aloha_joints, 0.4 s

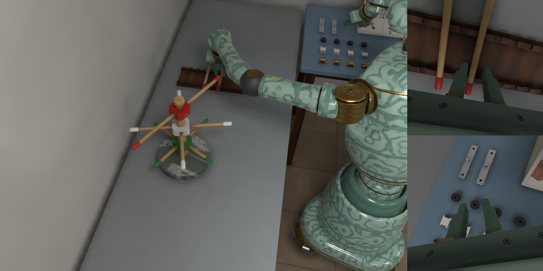R joints 133 56 -124 126 -146 80 67, 562 -277 165, 60 -12 -79, -21 -98 -1, 25. L joints 95 35 -82 52 -121 93 -56, 691 321 65, 12 -12 -98, -69 -73 0, 25. Torso joints 198. Base. Camera -379 1071 1232, 54 -33 -77, -53 -84 -1
[1.658, 0.619, -1.430, 0.907, -2.107, 1.624, -0.971, 0.23, 2.323, 0.985, -2.163, 2.202, -2.546, 1.404, 1.176, 0.23, 0.198, 0.000, 0.000, 0.000]

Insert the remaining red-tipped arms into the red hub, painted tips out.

[1.594, 0.587, -1.419, 0.845, -2.094, 1.549, -0.985, 0.23, 2.324, 0.986, -2.163, 2.202, -2.546, 1.404, 1.176, 0.23, 0.197, 0.000, 0.000, 0.000]
